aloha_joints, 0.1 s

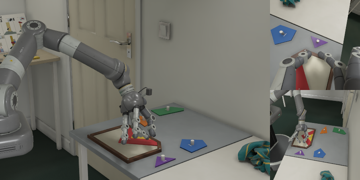R joints -62 63 -81 118 42 40 96, 599 -125 89, 26 -56 -79, -83 -54 11, 19, tips 0 -23 176, 30 121 160, 0 20 178, -30 122 160. Torso joints 652. Camera -61 -1603 812, 36 88 -32, 93 -38 0
[-1.087, 1.102, -1.408, 2.053, 0.730, 0.702, 1.677, 0.13, 0.000, -0.023, 0.176, 0.030, 0.121, 0.160, 0.000, 0.020, 0.178, -0.030, 0.122, 0.160, 0.652]

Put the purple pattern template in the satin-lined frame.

[-0.986, 1.192, -1.430, 1.937, 0.653, 0.863, 1.781, 0.13, 0.000, -0.023, 0.176, 0.030, 0.125, 0.157, 0.000, 0.021, 0.179, -0.030, 0.125, 0.156, 0.652]
